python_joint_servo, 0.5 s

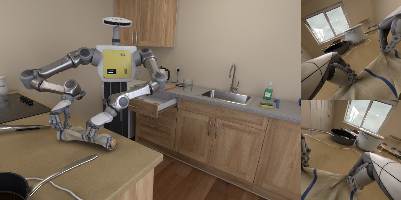R joints 33 64 -58 125 16 -86 118, 600 -331 982, 24 12 -96, 71 -70 9, 0, tips 18 46 133, 18 59 136, 6 52 136, -11 66 130. L joints 68 14 -76 71 61 -30 31, 702 -198 964, -6 -32 -95, -66 73 -20, 0, tips 17 -44 135, 27 -54 136, 9 -55 136, -11 -51 131. Torso joints 829. Base. Camera 1533 -148 1400, -92 28 -28, 28 96 4
right.servo_j([0.577, 1.118, -1.010, 2.177, 0.273, -1.503, 2.058])
right.gripper.move(0.000)
right.move_thumb(0.018, 0.046, 0.133)
right.move_index(0.018, 0.059, 0.136)
right.move_middle(0.006, 0.052, 0.136)
right.move_ring(-0.011, 0.066, 0.130)
left.servo_j([1.193, 0.252, -1.320, 1.239, 1.063, -0.527, 0.543])
left.gripper.move(0.000)
left.move_thumb(0.017, -0.044, 0.135)
left.move_index(0.027, -0.054, 0.136)
left.move_middle(0.009, -0.055, 0.136)
left.move_ring(-0.011, -0.051, 0.131)
torso.move(0.829)
base.move(0.000, 0.000, 0.000)

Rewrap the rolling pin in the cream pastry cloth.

right.servo_j([0.562, 1.146, -0.995, 2.076, 0.301, -1.334, 1.987])
right.move_thumb(0.020, 0.069, 0.122)
right.move_index(0.021, 0.039, 0.128)
right.move_middle(0.005, 0.043, 0.131)
right.move_ring(-0.011, 0.067, 0.130)
left.servo_j([1.174, 0.185, -1.307, 1.138, 1.000, -0.475, 0.560])
left.move_thumb(0.021, -0.075, 0.121)
left.move_index(0.020, -0.037, 0.128)
left.move_middle(0.006, -0.044, 0.131)
